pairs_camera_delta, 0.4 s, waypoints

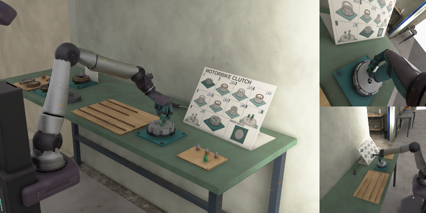R 20 49 1850, 4 93 36, 96 7 -28, 9, tips 15 34 124, 24 56 125, 6 59 125, -10 43 57, -22 41 51. Base. Camera 787, 0 -93 -36

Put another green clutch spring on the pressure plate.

position x=+0 y=+5 z=+2 grip=-9 thumb thumb_x=+0 thumb_y=+7 thumb_z=-2 index index_x=-1 index_y=-4 index_z=-1 middle middle_x=+0 middle_y=-3 middle_z=-1 little little_x=+0 little_y=+0 little_z=+0 | base forward=+0 left=+0 turn_left=+0.0
